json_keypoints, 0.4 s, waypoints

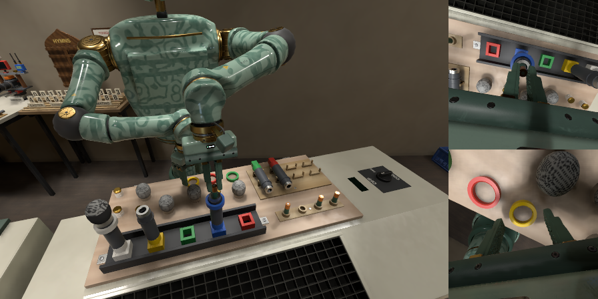R 352 9 34, 0 0 -100, 71 -71 0, 64. L 568 60 186, 21 0 -98, 0 -100 0, 13. Base. Camera 902 18 523, -80 17 -58, 23 97 -4
{"right": {"points": [351.5, 9.6, 153.5, 322.4, 38.9, 33.3, 381.4, -20.3, 33.7]}, "left": {"points": [542.4, 60.4, 303.2, 568.0, 43.9, 186.0, 567.9, 76.4, 185.9]}, "base": [0.0, 0.0, 0.000]}

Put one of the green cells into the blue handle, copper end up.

{"right": {"points": [351.7, 9.4, 153.5, 322.5, 38.7, 33.4, 381.5, -20.6, 33.7]}, "left": {"points": [542.1, 59.6, 292.6, 567.7, 49.2, 175.4, 567.7, 69.7, 175.3]}}
